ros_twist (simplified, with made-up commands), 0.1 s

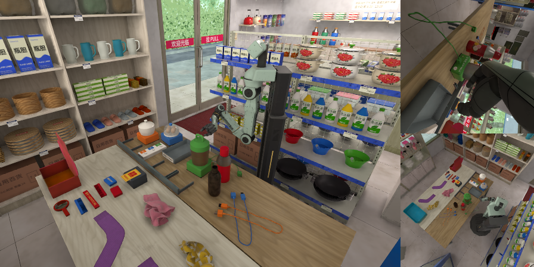R 439 66 162, 81 41 -42, -50 86 -12, 30, tips 19 22 149, 20 91 150, 8 52 90, -13 49 80. Base. Camera 279 1626 1043, 11 -86 -49, -99 -11 -1

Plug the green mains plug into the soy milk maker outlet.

twist: {linear: {x: -0.098, y: 0.219, z: 0.002}, angular: {x: -0.03, y: 0.09, z: 0.55}}
gripper: {position: 0.031}
thumb: {thumb_x: 0.000, thumb_y: 0.000, thumb_z: 0.000}
index: {index_x: 0.000, index_y: 0.000, index_z: 0.000}
middle: {middle_x: 0.000, middle_y: 0.000, middle_z: 0.000}
ring: {ring_x: 0.000, ring_y: 0.000, ring_z: 0.000}
cmd_vel: {linear: {x: 0.000, y: 0.000}, angular: {z: 0.00}}
